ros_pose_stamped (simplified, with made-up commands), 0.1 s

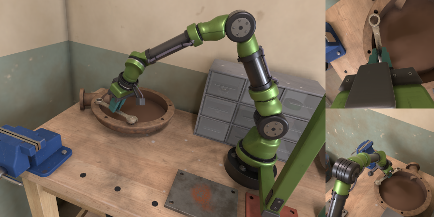R 527 32 121, 40 -12 -91, -28 -96 0, 15. Camera 176 658 542, 22 -84 -50, -94 -33 13
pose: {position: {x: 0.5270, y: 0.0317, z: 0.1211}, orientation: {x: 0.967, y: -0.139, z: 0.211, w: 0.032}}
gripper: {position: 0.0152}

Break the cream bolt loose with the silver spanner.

pose: {position: {x: 0.5270, y: 0.0318, z: 0.1211}, orientation: {x: 0.967, y: -0.144, z: 0.209, w: 0.031}}
gripper: {position: 0.0010}
